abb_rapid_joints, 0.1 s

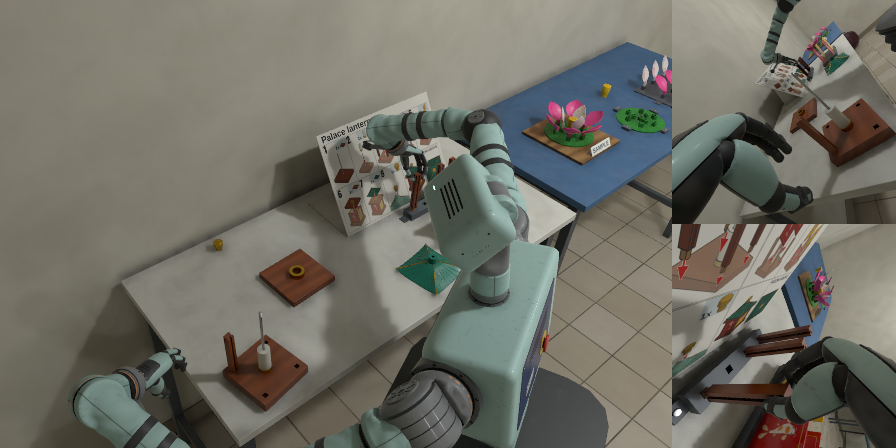R joints 94 89 -108 75 131 -127 151, 391 -598 141, -37 16 -91, -39 -92 0, 12, tips 13 28 105, 18 53 105, 3 52 103. L joints 51 46 -1 71 144 -125 -22, 544 281 179, 2 -34 -94, -6 94 -34, 40, tips 13 -13 104, 18 -65 105, 4 -66 105. Torso joints 219. Base. Camera -27 749 1167, 34 -68 -66, -89 -46 2
T_ROB_R: MoveAbsJ [93.8,88.5,-108.0,75.1,131.1,-126.8,151.5], vmax, fine, tool0;
T_ROB_R: g_MoveTo 11.9;
T_ROB_R: Set_thumb [12.5,27.8,104.8];
T_ROB_R: Set_index [18.1,53.0,104.7];
T_ROB_R: Set_middle [3.3,51.6,103.5];
T_ROB_L: MoveAbsJ [50.6,46.1,-0.5,71.1,144.2,-124.6,-22.1], vmax, fine, tool0;
T_ROB_L: g_MoveTo 39.7;
T_ROB_L: Set_thumb [12.7,-13.2,104.4];
T_ROB_L: Set_index [17.7,-65.5,105.3];
T_ROB_L: Set_middle [3.5,-65.5,105.3];
Set_torso [219.3];
Set_base [0.0,0.0,0.0];

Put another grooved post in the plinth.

T_ROB_R: MoveAbsJ [96.7,89.6,-108.4,75.3,133.4,-130.9,152.8], vmax, fine, tool0;
T_ROB_R: g_MoveTo 0.0;
T_ROB_R: Set_thumb [12.9,35.4,102.6];
T_ROB_R: Set_index [18.3,50.2,103.9];
T_ROB_R: Set_middle [3.5,46.8,101.4];
T_ROB_L: g_MoveTo 39.6;
T_ROB_L: Set_thumb [12.9,-13.4,104.4];
T_ROB_L: Set_index [17.7,-65.8,104.6];
T_ROB_L: Set_middle [3.5,-65.4,105.4];
Set_base [0.0,0.1,0.0];
